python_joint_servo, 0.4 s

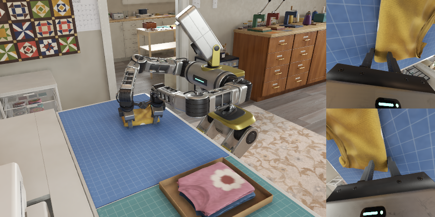R joints 104 11 -113 74 106 -100 -108, 468 -117 787, -17 -39 -90, 20 88 -42, 38. L joints 95 17 -96 109 95 -60 75, 341 -85 787, -4 -42 -91, -26 -87 41, 37. Torso joints 228. Base. Camera 865 993 1395, -43 -80 -42, -87 49 -3
right.servo_j([1.817, 0.195, -1.980, 1.300, 1.845, -1.737, -1.886])
right.gripper.move(0.038)
left.servo_j([1.656, 0.289, -1.674, 1.902, 1.656, -1.040, 1.318])
left.gripper.move(0.037)
torso.move(0.228)
base.move(0.000, 0.000, 0.000)

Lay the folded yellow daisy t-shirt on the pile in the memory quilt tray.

right.servo_j([1.812, 0.199, -1.982, 1.303, 1.841, -1.734, -1.886])
right.gripper.move(0.021)
left.servo_j([1.648, 0.281, -1.679, 1.897, 1.649, -1.030, 1.322])
left.gripper.move(0.021)
